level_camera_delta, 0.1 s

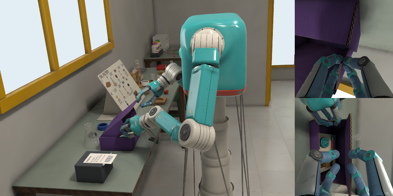R -73 493 1440, -80 56 -21, -49 -41 77, 25, tips 0 -21 122, 20 0 122, 0 18 121, -20 0 122. L -154 586 1343, -75 45 49, 5 77 -63, 6, tips 0 7 122, 10 0 124, 0 -12 125, -7 0 123. Base. Camera 685, -3 31 95, 100 8 0

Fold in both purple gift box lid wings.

R486510495500501498484t500508497i488500495m500491497r512500495 L501500501500501499494t500493496i486501491m500516491r513500493 B500500500
